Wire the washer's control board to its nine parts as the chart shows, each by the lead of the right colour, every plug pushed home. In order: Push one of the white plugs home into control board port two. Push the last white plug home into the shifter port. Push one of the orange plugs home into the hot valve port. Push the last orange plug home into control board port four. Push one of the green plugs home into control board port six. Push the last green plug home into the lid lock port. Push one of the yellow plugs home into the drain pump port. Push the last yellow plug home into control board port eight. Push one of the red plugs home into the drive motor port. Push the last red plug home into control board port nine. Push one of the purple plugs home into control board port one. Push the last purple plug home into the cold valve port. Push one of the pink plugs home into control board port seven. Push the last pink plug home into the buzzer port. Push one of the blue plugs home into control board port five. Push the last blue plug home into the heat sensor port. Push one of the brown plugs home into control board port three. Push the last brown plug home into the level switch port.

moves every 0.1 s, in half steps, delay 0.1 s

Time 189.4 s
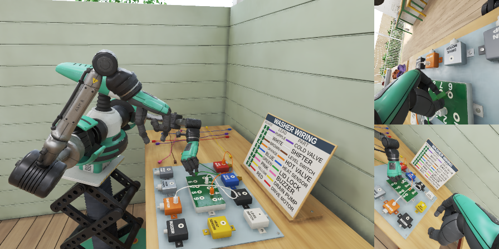C518 R480552385498600500591502541016t515525624i515568626m507543574r490540566l479539560e410570369 L509625463540590484559488580003t517466624i516442625m507455564r490457556l478459551e480598565

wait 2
L505510497
L509520494
L509520494
L505512497
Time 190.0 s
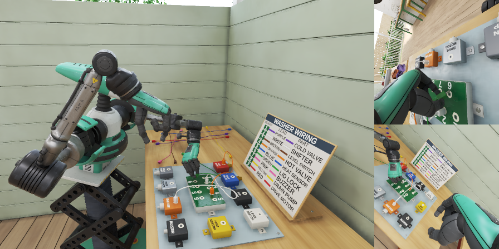C518 R480552385498600500591502541016t515525624i515568626m507543574r490540566l479539560e410570369 L510628462540590484559488580003t517466624i516442625m507455564r490457556l478459551e480599564

L503508496
L501508496
L503508496
L503506496
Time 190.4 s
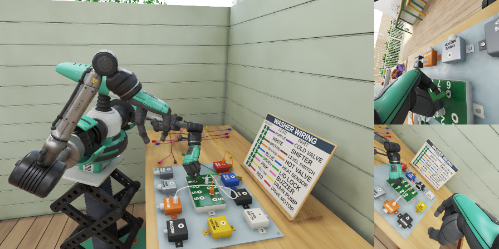C518 R480552385499600500591502541016t515525624i515568626m507543574r490540566l479539560e410569369 L511630461540590484559488580003t517466624i516442625m507455564r490457556l478459551e480600563

L502506498
L500506500
L497504504
L493500505
